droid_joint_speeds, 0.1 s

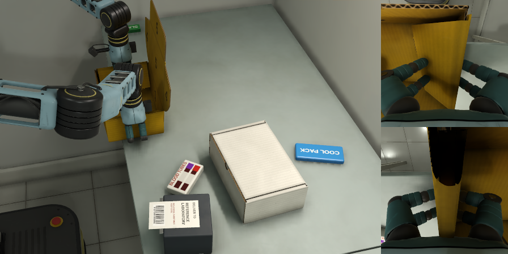R joints 82 21 -109 88 -97 66 159, 456 -51 3, 0 3 -100, -1 100 3, 3, tips 19 -10 107, 19 9 106, -19 9 106, -19 -10 107. L joints 66 45 -82 102 72 -85 -32, 454 170 49, 0 0 -100, -1 100 0, 47, tips 19 29 113, 19 -35 117, -19 -36 118, -19 29 113. Torso joints 680. Base. Camera 386 -1104 1003, 16 72 -68, 97 -22 -1

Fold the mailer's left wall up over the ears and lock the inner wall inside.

[0.00, 0.00, 0.00, 0.00, 0.00, 0.00, 0.00, 1.00, 0.000, 0.000, 0.000, 0.000, 0.000, 0.000, 0.000, 0.000, 0.000, 0.000, 0.000, 0.000, -0.06, 0.01, -0.03, -0.04, -0.05, 0.07, -0.04, 0.65, 0.000, 0.003, 0.015, 0.000, 0.046, -0.010, 0.000, 0.040, -0.012, 0.000, -0.007, 0.010, 0.000, 0.000, 0.000, 0.00]
